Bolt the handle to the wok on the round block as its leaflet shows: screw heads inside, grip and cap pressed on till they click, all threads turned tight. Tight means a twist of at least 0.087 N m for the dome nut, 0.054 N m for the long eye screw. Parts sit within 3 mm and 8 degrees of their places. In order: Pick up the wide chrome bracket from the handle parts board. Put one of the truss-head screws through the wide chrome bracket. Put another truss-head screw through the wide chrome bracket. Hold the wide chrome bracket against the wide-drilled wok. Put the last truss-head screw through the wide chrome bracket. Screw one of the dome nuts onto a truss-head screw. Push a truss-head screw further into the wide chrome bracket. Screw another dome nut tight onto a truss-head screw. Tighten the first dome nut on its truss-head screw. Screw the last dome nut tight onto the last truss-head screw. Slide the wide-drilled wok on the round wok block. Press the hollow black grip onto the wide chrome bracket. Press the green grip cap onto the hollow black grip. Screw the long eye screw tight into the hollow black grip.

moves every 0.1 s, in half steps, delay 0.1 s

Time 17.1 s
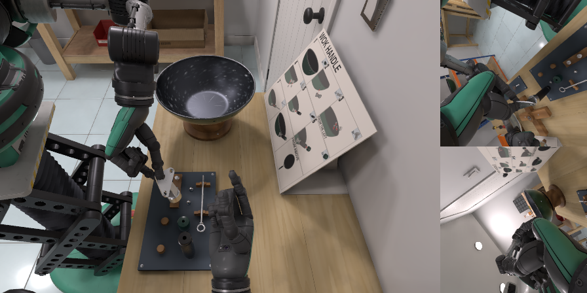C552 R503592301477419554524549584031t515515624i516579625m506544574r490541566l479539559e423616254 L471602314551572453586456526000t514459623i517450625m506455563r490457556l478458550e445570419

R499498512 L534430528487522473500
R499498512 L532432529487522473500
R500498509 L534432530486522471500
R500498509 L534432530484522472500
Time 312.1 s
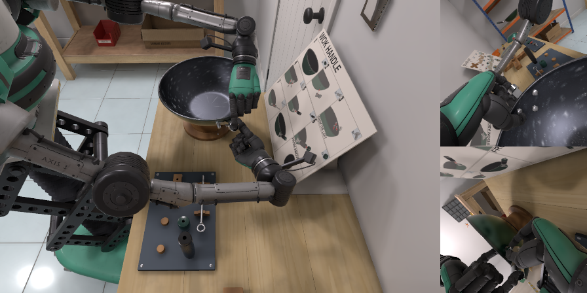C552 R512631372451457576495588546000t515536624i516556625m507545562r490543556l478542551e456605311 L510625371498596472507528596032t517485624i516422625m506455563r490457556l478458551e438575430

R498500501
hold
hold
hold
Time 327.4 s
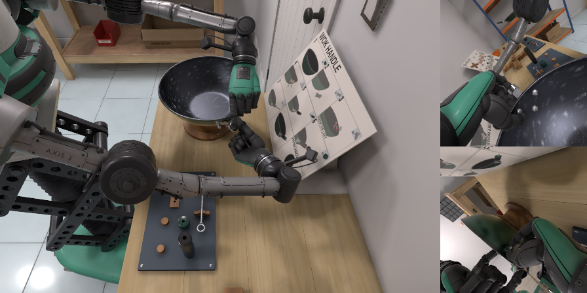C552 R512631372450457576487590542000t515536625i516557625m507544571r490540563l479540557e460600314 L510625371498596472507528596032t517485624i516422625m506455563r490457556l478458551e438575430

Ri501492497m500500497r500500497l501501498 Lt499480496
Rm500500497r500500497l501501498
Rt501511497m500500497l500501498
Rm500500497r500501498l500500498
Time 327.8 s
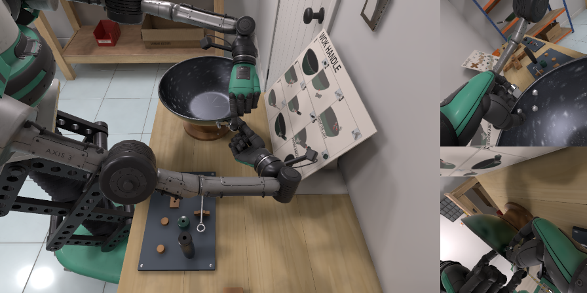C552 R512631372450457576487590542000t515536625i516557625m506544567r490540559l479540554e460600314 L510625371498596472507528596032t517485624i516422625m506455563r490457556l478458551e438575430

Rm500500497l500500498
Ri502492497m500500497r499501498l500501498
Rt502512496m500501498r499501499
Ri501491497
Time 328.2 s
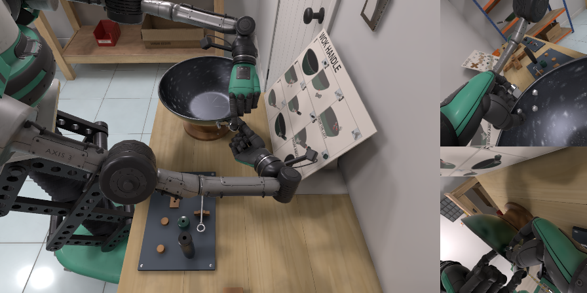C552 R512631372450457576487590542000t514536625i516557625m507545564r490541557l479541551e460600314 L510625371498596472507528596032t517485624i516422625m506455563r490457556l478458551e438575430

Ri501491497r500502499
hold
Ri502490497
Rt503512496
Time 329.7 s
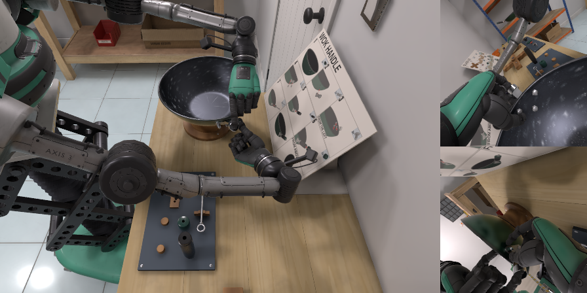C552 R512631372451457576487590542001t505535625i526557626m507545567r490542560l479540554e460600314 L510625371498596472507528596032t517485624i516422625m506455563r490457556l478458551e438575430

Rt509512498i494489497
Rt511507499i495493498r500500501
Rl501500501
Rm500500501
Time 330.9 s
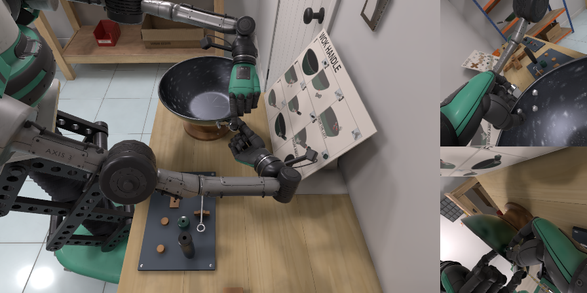C552 R512631372450457576487590542000t514536625i516556626m507545570r490542562l479540556e460600314 L510625371498596472507528596032t517485624i516422625m506455563r490457556l478458551e438575430

Rt502496499i500505500
Rt499497500i502504500
Rt494500500i506501500
Rt489504500i509497500
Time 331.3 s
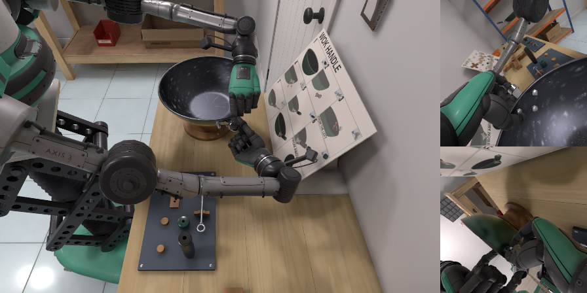C552 R512631372450457576487590542006t516532624i516560626m507545570r490542562l479540556e460600314 L510625371498596472507528596032t517485624i516422625m506455563r490457556l478458551e438575430

Rt489507500i509494500 Lt500480496
Rt494507500i505494500
Rt502509499i499492498
Rt508511498i495489497
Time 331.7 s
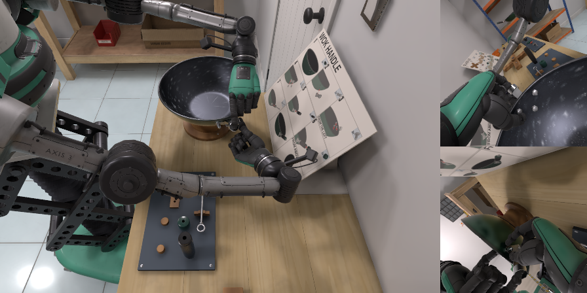C552 R512631372451457576487590542000t505536625i527556626m507545570r490542562l479540556e460600314 L510625371498596472507528596032t517485624i516422625m506455563r490457556l478458551e438575430

Rt510511498i495489496
Rt510506499i496494498
Rt510506499
Rt510507498i497493497
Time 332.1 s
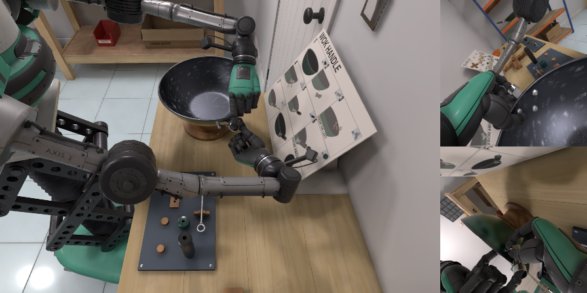C552 R512631372451457576487590542000t508540625i523553626m507545570r490542562l479540556e460600314 L510625371498596472507528596032t517485624i516422625m506455563r490457556l478458551e438575430

Rt510509497i497492496
Rt510510496
Rt509511496i497490496
Rt509512496
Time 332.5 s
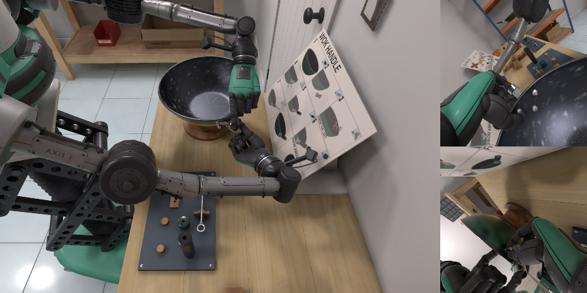C552 R512631372450457576487590542000t510537625i520555626m507545570r490542562l479540556e460600314 L510625371498596472507528596032t517485624i516422625m506455563r490457556l478458551e438575430

hold
Rt507514495
Rt502499499i499503499
Rt502496499i499505499
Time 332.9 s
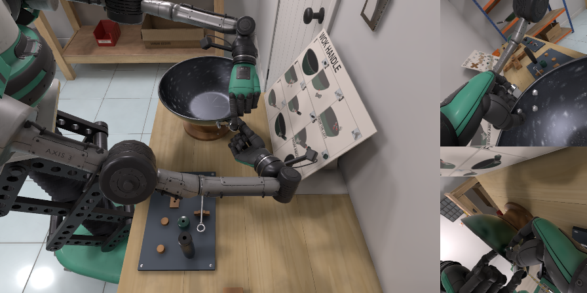C552 R512631372450457576487590542000t514536625i517556626m507545570r490542562l479540556e460600314 L510625371498596472507528596032t517485624i516422625m506455563r490457556l478458551e438575430

Rt501496500
Rt496498500i504503500
Rt490502500i508499500
Rt488505500i510495501
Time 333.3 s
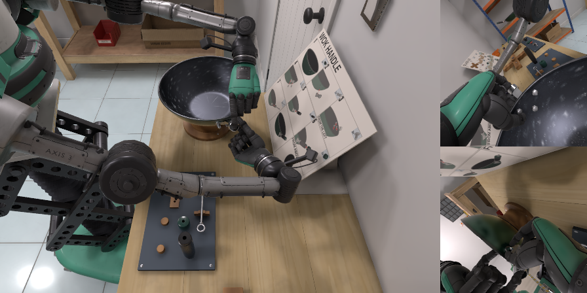C552 R512631372450457576487590542006t515532625i517560625m507545570r490542562l479540556e460600314 L510625371498596472507528596032t517485624i516422625m506455563r490457556l478458551e438575430

Rt492507500i507494500 Lt499480497
Rt500508500i502493499
Rt506511498i496490497
Rt509512498i494488497 Lt499480496
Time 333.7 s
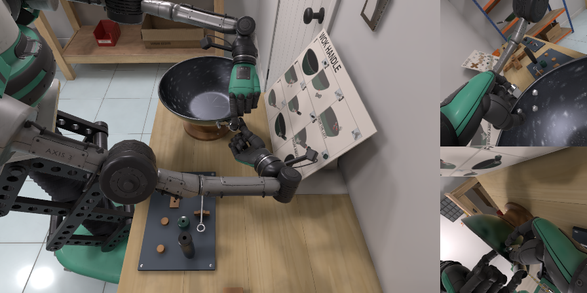C552 R512631372450457576487590542000t506539625i526554625m507545570r490542562l479540556e460600314 L510625371498596472507528596032t517485624i516422625m506455563r490457556l478458551e438575430

Rt511506499i496493498
Rt510506499i497494498
Rt510507498
Rt509509497i497493496
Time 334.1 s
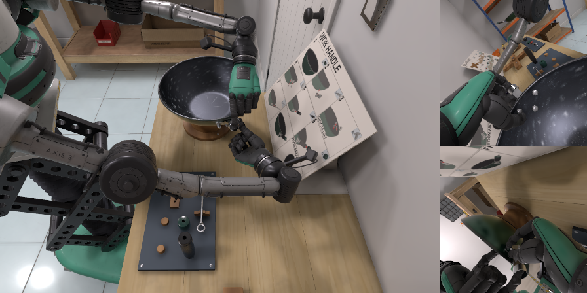C552 R512631372450457576487590542000t509539625i523553626m507545570r490542562l479540556e460600314 L510625371498596472507528596032t517485624i516422625m506455563r490457556l478458551e438575430

Ri497491496
Rt509511496
Ri498490496
Rt508513495
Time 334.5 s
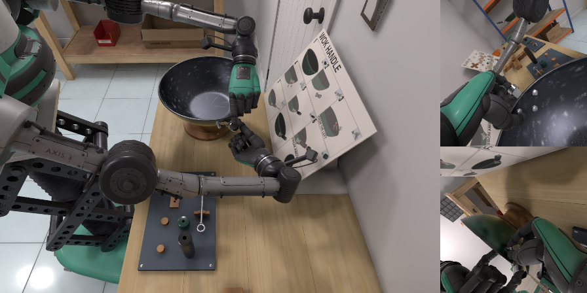C552 R512631372450457576487590542000t511537625i520555626m507545570r490542562l479540556e460600314 L510625371498596472507528596032t517485624i516422625m506455563r490457556l478458551e438575430

Rt508513495i499489495
Rt504499500i498502500
Rt503496500i498505500
Rt502496500i498505500
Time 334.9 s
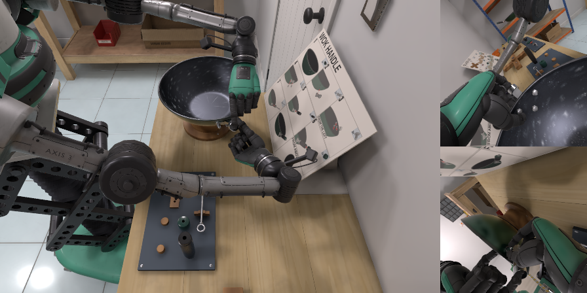C552 R512631372450457576487590542001t514535625i517557626m507545570r490542562l479540556e459600314 L510625371498596472507528596032t517485624i516422625m506455563r490457556l478458551e438575430

Rt498497500i502504500
Rt493500500i507500500
Rt489504500i510496500
Rt490507500i509494500
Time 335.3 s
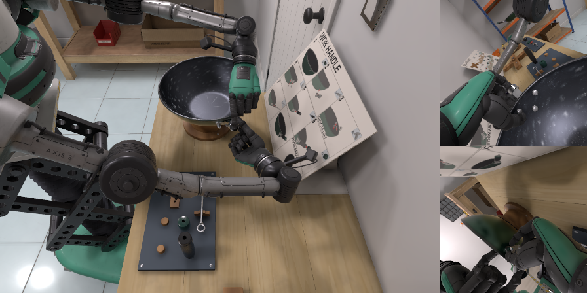C552 R512631372450457576487590542006t511532625i521560626m507545570r490542562l479540556e460600314 L510625371498596472507528596032t517485624i516422625m506455563r490457556l478458551e438575430

Rt496508499i504493499
Rt504510499i498491498
Rt508512498i494489497
Rt511507499i495492498
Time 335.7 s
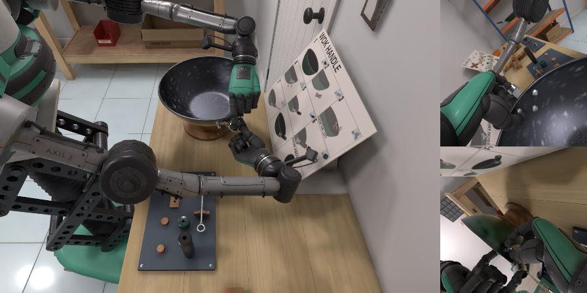C552 R512631372450457576487590542000t506540625i526553625m507545570r490542562l479540556e460600314 L510625371498596472507528596032t517485624i516422625m506455563r490457556l478458551e438575430

Ri496494498
Rt510507498
Ri497493496
Rt509510497i497492496
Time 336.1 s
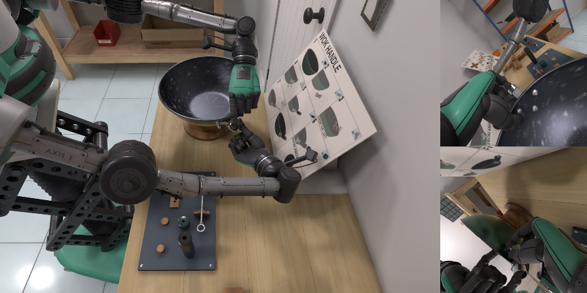C552 R512631372451457576487590542000t509538625i522553626m507545570r490542562l479540556e460600314 L510625371498596472507528596032t517485624i516422625m506455563r490457556l478458551e438575430

Rt509511496i497491496
Ri498490496
Rt508513495
hold
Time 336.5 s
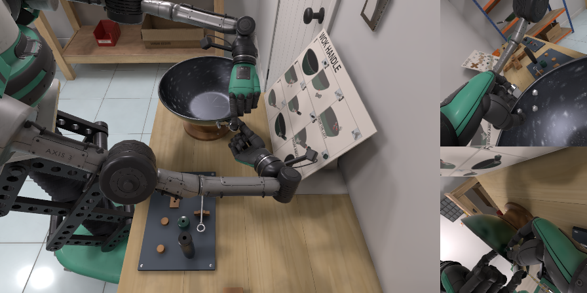C552 R512631372450457576487590542000t512536625i518555626m507545570r490542562l479540556e460600314 L510625371498596472507528596032t517485624i516422625m506455563r490457556l478458551e438575430

Rt503500499i498501500
Rt502498500i498503500
Rt502496500i498505500
Rt500497500i501504500
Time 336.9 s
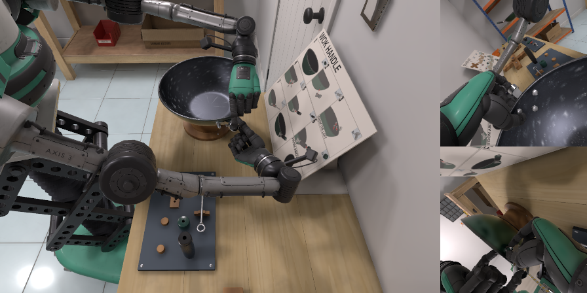C552 R512631372450457576487590542003t515534625i516558626m507545570r490542562l479540556e460600314 L510625371498596472507528596032t517485624i516422625m506455563r490457556l478458551e438575430

Rt495499500i505502500
Rt490503500i509498500
Rt489506500i510495500
Rt493507499i506494499
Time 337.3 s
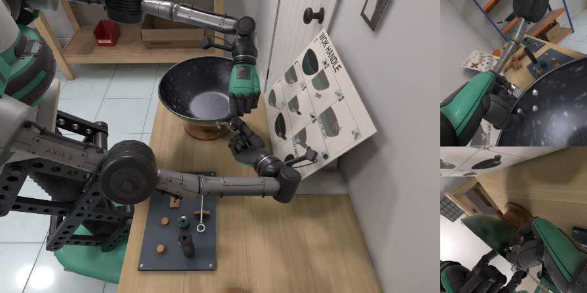C552 R512631372450457576487590542004t508533625i523559626m507545570r490542562l479540556e460600314 L510625371498596472507528596032t517485624i516422625m506455563r490457556l478458551e438575430

Rt501508499i500492498
Rt507511498i496489497
Rt510512498i495488497
Rt510506499i496494498
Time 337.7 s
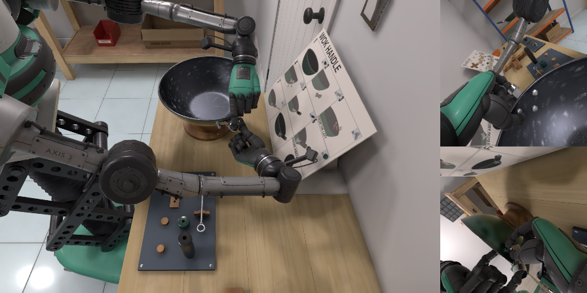C552 R512631372450457576487590542000t506540625i525552624m507545570r490542562l479540556e460600314 L510625371498596472507528596032t517485624i516422625m506455563r490457556l478458551e438575430

Rt510506499
Rt510507498
Ri497492496
Rt510510496i497491496
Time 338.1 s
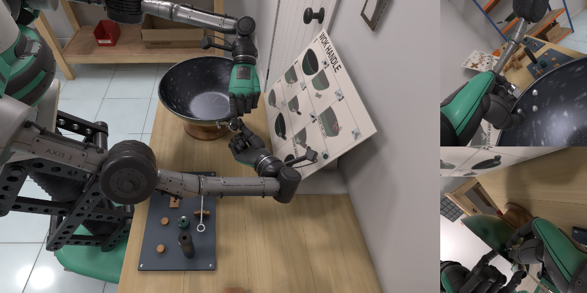C552 R512631372450457576487590542000t509538625i523553625m507545570r490542562l479540556e460600314 L510625371498596472507528596032t517485624i516422625m506455563r490457556l478458551e438575430

Rt509511496i496491496
Ri497490496
Rt508513496
Rt507514495
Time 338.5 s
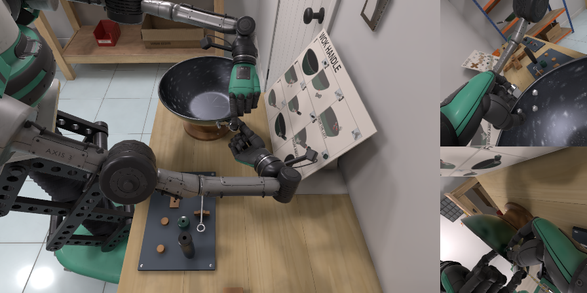C552 R512631372450457576487590542000t512536625i517555626m507545570r490542562l479540556e460600314 L510625371498596472507528596032t517485624i516422625m506455563r490457556l478458551e438575430

Rt502499499i499502500
Rt502496499i500505500
Rt501496500i500505500
Rt497498500i503503500 Lt498480496
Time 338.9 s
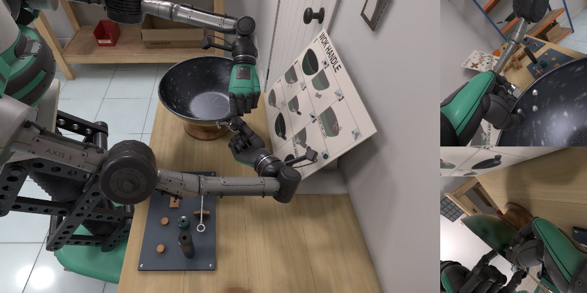C552 R512631372450457576487590542004t516534624i516559626m507545570r490542562l479540556e460600314 L510625371498596472507528596032t517485624i516422625m506455563r490457556l478458551e438575430

Rt491501500i507500500
Rt488505500i510496500
Rt491506500i509494500
Rt498508500i503493499 Lt499480496
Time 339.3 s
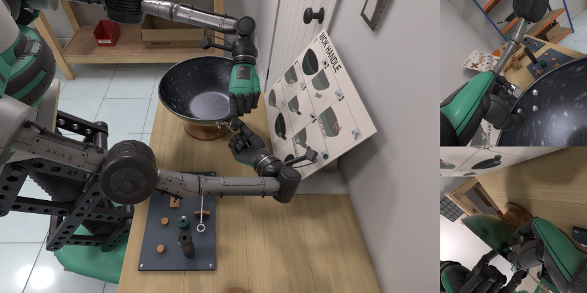C552 R512631372450457576487590542003t506534625i525558626m507545570r490542562l479540556e460600314 L510625371498596472507528596032t517485624i516422625m506455563r490457556l478458551e438575430

Rt505510499i497490498
Rt509512498i494488496
Rt511507499i495493498
hold
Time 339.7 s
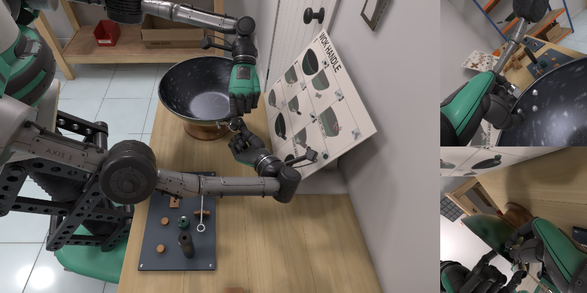C552 R512631372450457576487590542000t507540625i524552625m507545570r490542562l479540556e460600314 L510625371498596472507528596032t517485624i516422625m506455563r490457556l478458551e438575430

Rt510507498
Ri497492496
Rt509510497
Rt509511496
